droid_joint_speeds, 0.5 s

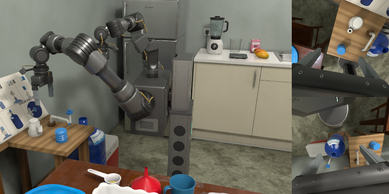R joints 161 -4 -102 93 -60 69 -161, 312 50 1076, 0 0 -100, 0 100 0, 110. L joints 149 25 -138 88 -81 52 134, 510 318 1007, 0 0 -100, 0 -100 0, 110. Torso joints 485. Base. Camera -198 1458 1458, 18 -93 -33, -98 -19 1

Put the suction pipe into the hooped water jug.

[0.00, -0.01, -0.01, -0.01, 0.00, 0.01, -0.01, 0.00, 0.00, 0.00, 0.00, 0.00, 0.00, 0.00, -0.01, 0.00, 0.000, 0.020, -0.001, -0.192]
